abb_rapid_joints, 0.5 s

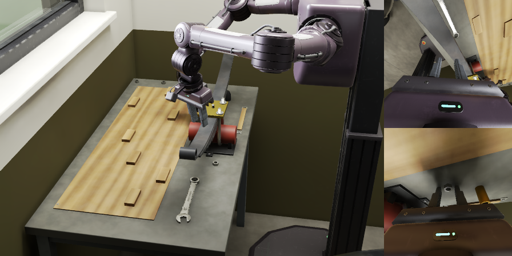R joints 83 16 -128 63 -64 34 -33, 451 -158 11, -43 8 -90, -17 -99 0, 33. L joints 125 66 -125 111 -81 25 9, 407 291 253, -13 -20 -97, 83 -56 0, 32. Torso joints 775. Base. Camera 153 1669 988, 17 -86 -48, -98 -19 -1
T_ROB_R: MoveAbsJ [83.3,16.4,-128.2,62.7,-64.4,33.6,-32.9], vmax, fine, tool0;
T_ROB_R: g_MoveTo 32.8;
T_ROB_L: MoveAbsJ [125.0,65.9,-124.7,111.5,-80.6,25.5,8.6], vmax, fine, tool0;
T_ROB_L: g_MoveTo 31.7;
Set_torso [775.2];
Set_base [0.0,0.0,0.0];

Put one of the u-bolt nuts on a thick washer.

T_ROB_R: MoveAbsJ [83.3,16.3,-128.2,62.8,-64.4,33.5,-32.7], vmax, fine, tool0;
T_ROB_R: g_MoveTo 2.4;
T_ROB_L: MoveAbsJ [124.9,65.7,-124.7,111.4,-80.6,25.5,8.6], vmax, fine, tool0;
Set_base [-0.1,0.1,0.0];
